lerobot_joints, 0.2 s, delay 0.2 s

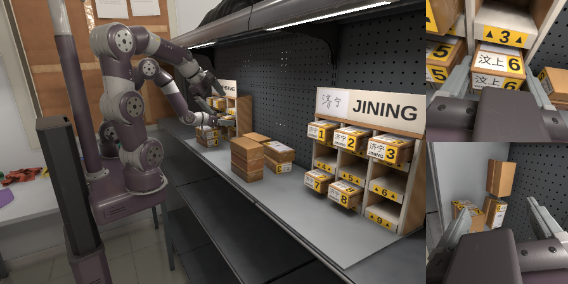R joints -23 -14 3 116 -22 41 -66, 415 -99 271, 61 0 -79, 78 19 60, 91. L joints -15 19 23 112 7 -50 -3, 597 64 129, 95 -17 -25, -17 -99 0, 77. Torso joints 803. Base. Camera -146 -903 423, 53 79 -31, 82 -57 -6
{"right_j1.pos": -22.9, "right_j2.pos": -14.1, "right_j3.pos": 3.3, "right_j4.pos": 116.4, "right_j5.pos": -21.7, "right_j6.pos": 41.0, "right_j7.pos": -65.9, "right_grip.pos": 97, "left_j1.pos": -15.2, "left_j2.pos": 19.4, "left_j3.pos": 23.0, "left_j4.pos": 111.8, "left_j5.pos": 6.7, "left_j6.pos": -50.0, "left_j7.pos": -3.1, "left_grip.pos": 82, "t1.pos": 803.3, "forward.pos": 0.0, "left.pos": 0.0, "turn_left.pos": 0.0}

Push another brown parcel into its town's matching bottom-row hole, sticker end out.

{"right_j1.pos": -22.9, "right_j2.pos": -14.2, "right_j3.pos": 3.3, "right_j4.pos": 116.5, "right_j5.pos": -21.8, "right_j6.pos": 41.0, "right_j7.pos": -65.8, "right_grip.pos": 97, "left_j1.pos": -15.2, "left_j2.pos": 18.2, "left_j3.pos": 23.4, "left_j4.pos": 113.2, "left_j5.pos": 6.7, "left_j6.pos": -50.6, "left_j7.pos": -3.0, "left_grip.pos": 82, "t1.pos": 803.3, "forward.pos": 0.0, "left.pos": 0.1, "turn_left.pos": 0.0}
